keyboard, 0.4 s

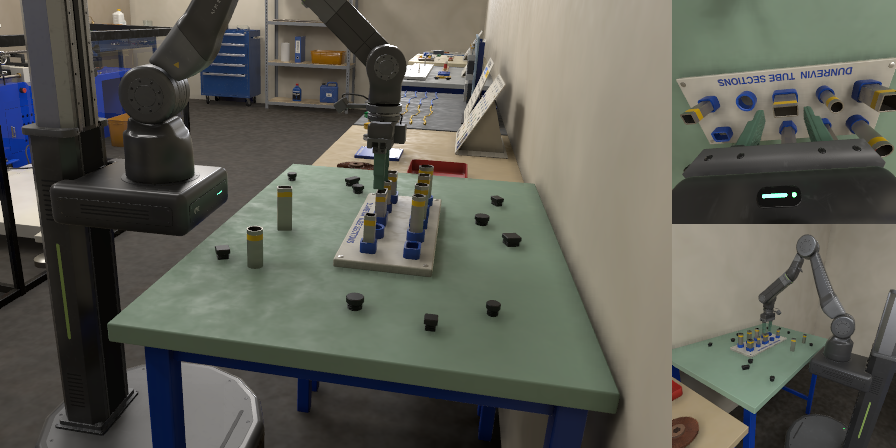R 102 320 1189, 1 100 0, 20 0 98, 56. Base. Camera 431, 1 33 94, 100 -3 0

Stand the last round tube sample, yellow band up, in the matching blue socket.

> a55 r17 s48
